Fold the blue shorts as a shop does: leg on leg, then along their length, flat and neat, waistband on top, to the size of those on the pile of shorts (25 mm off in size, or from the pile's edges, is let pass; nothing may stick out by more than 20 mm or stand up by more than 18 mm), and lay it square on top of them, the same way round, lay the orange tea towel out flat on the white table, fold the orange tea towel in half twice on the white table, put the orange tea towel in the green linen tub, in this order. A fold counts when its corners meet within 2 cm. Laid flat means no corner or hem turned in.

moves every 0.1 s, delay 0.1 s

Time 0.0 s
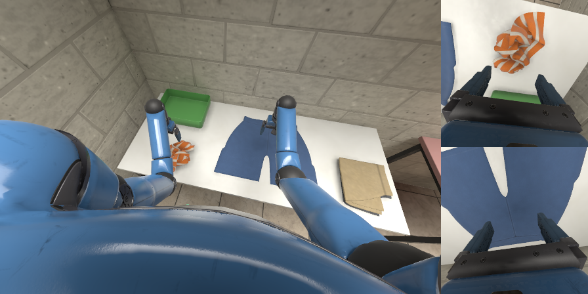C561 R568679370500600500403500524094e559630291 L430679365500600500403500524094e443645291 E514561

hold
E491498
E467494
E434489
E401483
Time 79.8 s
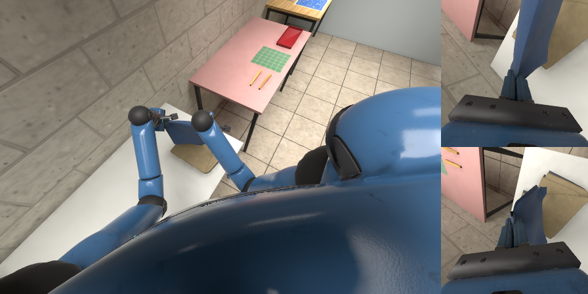C563 R485655362505585552493553415007e529648282 L432655367504585552493553415008e438641265 E478563

B498509468
L500499500 B499507476
B499504485
hold
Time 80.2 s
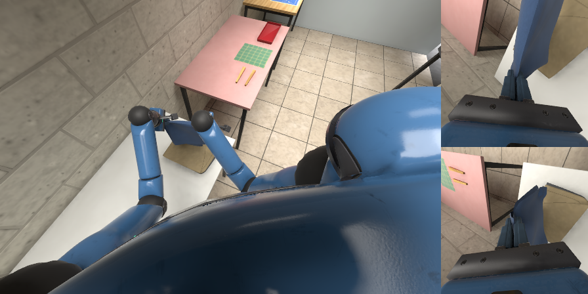C563 R485655362505585553493553415007e529648282 L432655367504585552492553415008e438641265 E478563

hold
hold
hold
hold
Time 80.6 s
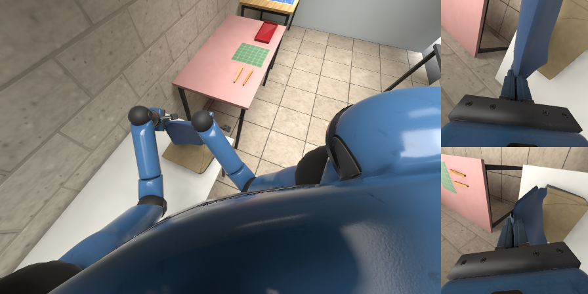C563 R485655362505585552493553415007e529648282 L432655367504585552492553415008e438641265 E478563

hold
E506500
E527499
E558498
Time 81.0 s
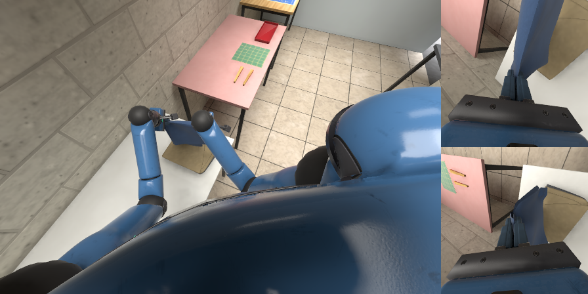C563 R486655362505585552492553415007e530648281 L432655367505585552492553415008e438641265 E478563

E584497
E592497
E577497
E547498
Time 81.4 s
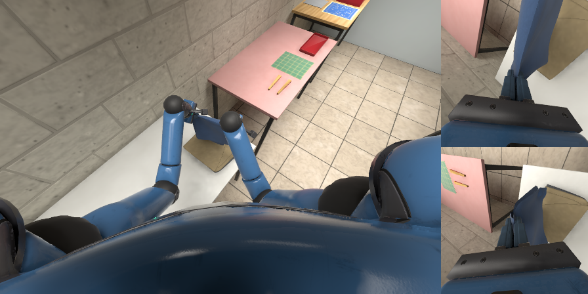C562 R524656359521585549467553422007e542648270 L474656380520585549467553422008e450641281 E496562

hold
hold
hold
hold
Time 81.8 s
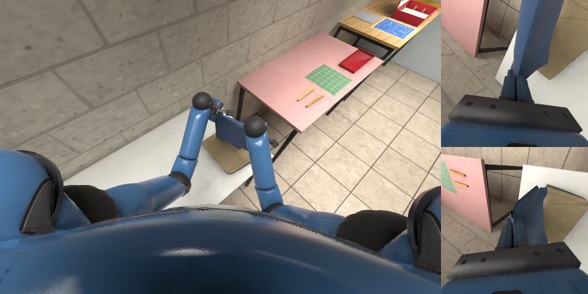C562 R544656353528585545455553428007e547648262 L498656382528585545455553428008e458642288 E505562

hold
hold
hold
hold
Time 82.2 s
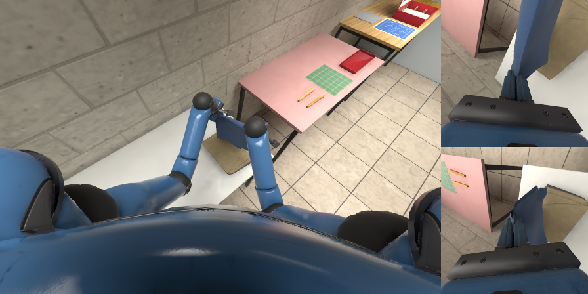C562 R544656353528585545455553428007e547648262 L498656382528585545455553428008e458642288 E505562

hold
hold
R503499503501501499500 L504499505501501499500
R505499507502502499500 L508499511501503499500
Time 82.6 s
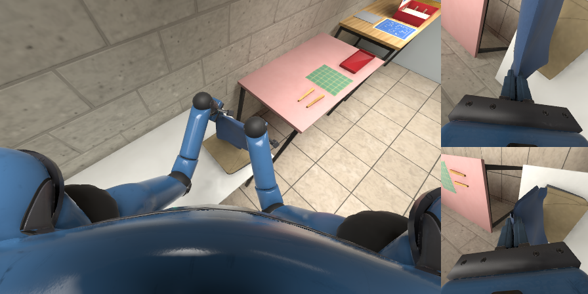C562 R544656353528585545455553428007e547648262 L498656382528585545455553428008e458642288 E505562

R508499510502504499500 L511499516502504499500
R510499512502505498500 L514499519503504498500
R510499513503505498500 L515499520503504498500
R510499513503505498500 L515499519503505498500
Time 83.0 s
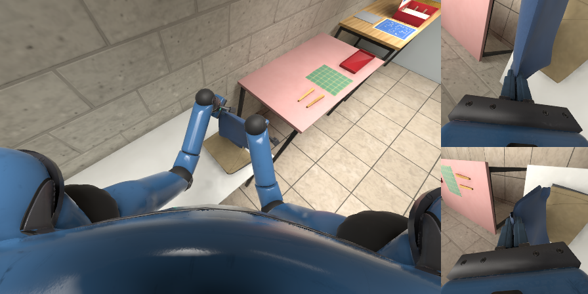C562 R547656358532583545453556432007e547647264 L503656389532583545453556432008e460639293 E505562

R511499512503504498500 L516498519503505498500
R511498512503504497500 L515497519504505497500
R511498512503505497500 L516498518504505497500
R511498512503505498500 L516499518503504498500
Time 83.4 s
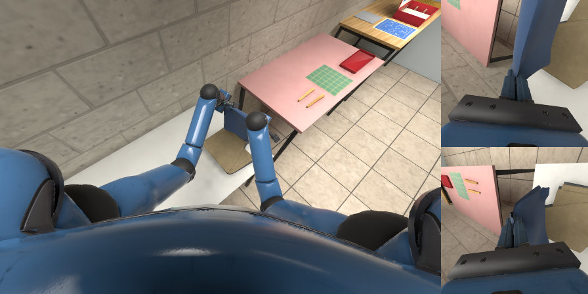C562 R552655363538580546450560437007e546646268 L510655397538580546450560438008e462635299 E505562

R511498512504505498500 L516498519503504498500
R511499512504504498500 L516498519503505497500
R512499512503504497500 L517498518504505497500
R512499512503504496500 L517498517504504497500
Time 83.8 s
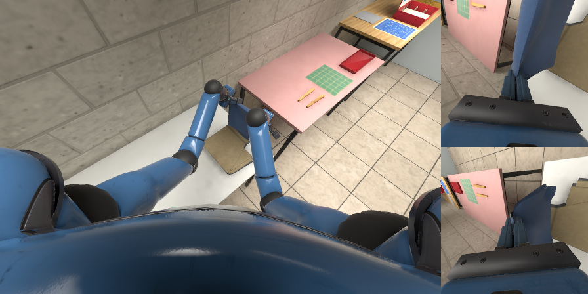C562 R557655369544576547448565444007e546645271 L518655406544577547448564444008e465630306 E505562

R512499512504504496500 L517498517504504496500
R512498511504504496500 L517499517504504496500
R512498511504505496500 L517499517504504496500
R512499512504505496500 L517499517504504496500
